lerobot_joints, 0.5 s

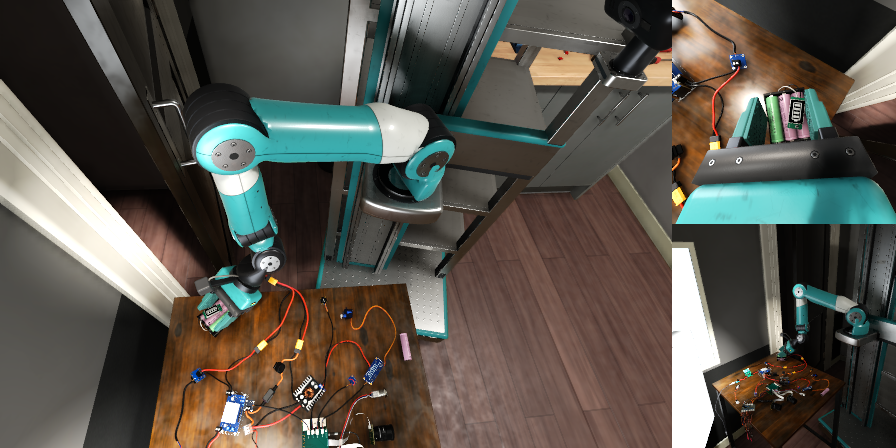R joints 60 64 126 -27 -58 137, 524 -459 725, 58 -54 -61, -61 -79 12, 48. Torso joints 624. Camera 710 -220 1462, -53 -1 -85, -14 99 7
{"j1.pos": 60.5, "j2.pos": 64.2, "j3.pos": 125.6, "j4.pos": -26.7, "j5.pos": -58.0, "j6.pos": 137.3, "grip.pos": 52, "t1.pos": 624.3}

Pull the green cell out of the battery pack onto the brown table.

{"j1.pos": 63.0, "j2.pos": 66.3, "j3.pos": 124.3, "j4.pos": -32.9, "j5.pos": -56.4, "j6.pos": 127.9, "grip.pos": 51, "t1.pos": 624.1}
